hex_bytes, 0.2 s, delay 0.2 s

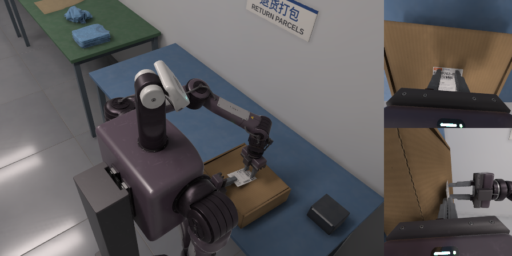R 221 1130 838, 83 21 52, 18 -98 11, 0. L 299 1133 887, 0 100 -1, 54 0 -84, 33. Base. Camera 2042, 2 70 71, 100 -4 0

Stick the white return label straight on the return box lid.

800800800800800800F7F8027FF81B800817801B20800800800
